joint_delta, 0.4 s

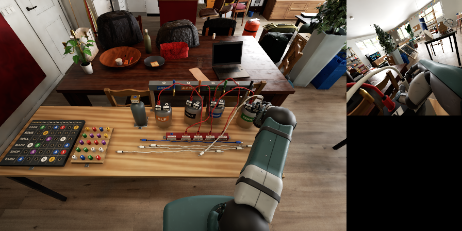R joints 33 74 69 -37 76, 752 -413 219, 93 9 -37, 10 -99 2, 7, tips 19 31 105, 19 62 107, 6 45 63. Torso joints 801. Base. Camera 18 172 949, 65 -1 -76, -1 -100 0

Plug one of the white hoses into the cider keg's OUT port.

R500467521523502502t499499501i499503500m500499506
